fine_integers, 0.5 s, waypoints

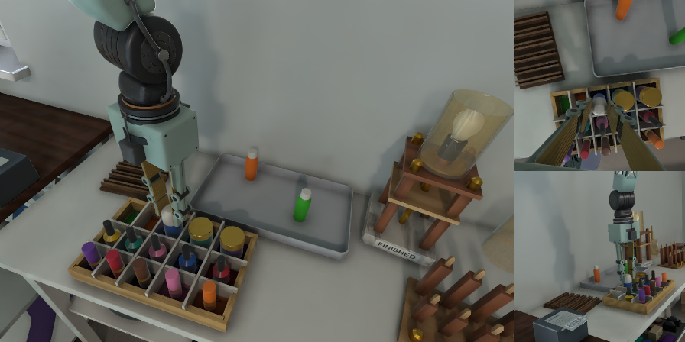R 690 117 103, 1 -1 -100, 35 -94 1, 38. Base. Camera 556 -288 589, 50 55 -67, 79 -61 9
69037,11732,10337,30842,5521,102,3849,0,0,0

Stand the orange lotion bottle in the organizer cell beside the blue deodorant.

69029,11729,11528,30847,5523,167,5349,10,-4,3
